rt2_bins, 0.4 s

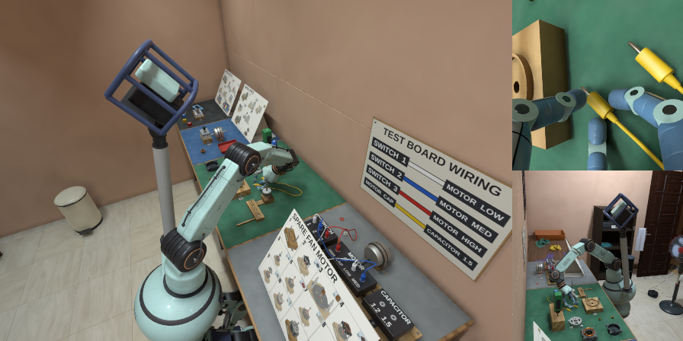R 351 409 20, -54 42 -73, 58 -44 -68, 25, tips 0 -20 147, 18 10 147, -17 10 147. Base. Camera 101 -639 899, 18 78 -59, 95 -29 -9

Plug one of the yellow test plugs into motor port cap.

0 128 129 124 128 128 128 215 128 129 127 126 127 127 131 126 127 128 128 128
